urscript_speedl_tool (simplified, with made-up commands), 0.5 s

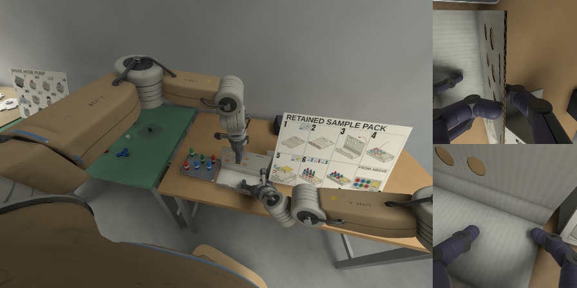R 161 560 327, -6 66 75, 100 0 8, 62, tips 0 -40 146, 0 39 147. L 105 456 397, 25 94 25, 22 -31 93, 0, tips 0 -4 145, 0 -10 108. Base. Camera 576, 0 71 70, 100 0 0

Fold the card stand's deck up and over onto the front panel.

right: speedl(in_tool([0.000, 0.000, 0.000, 0.00, 0.00, 0.00]), a=5)
right: rq_move(130)
right: set_thumb([0.000, 0.000, 0.000])
right: set_index([0.000, -0.003, -0.001])
left: speedl(in_tool([0.003, -0.060, 0.003, 0.27, 0.00, 0.00]), a=5)
left: rq_move(255)
left: set_thumb([0.000, 0.004, 0.002])
left: set_index([0.000, -0.003, 0.001])
set_base([0.000, 0.000, 0.000])
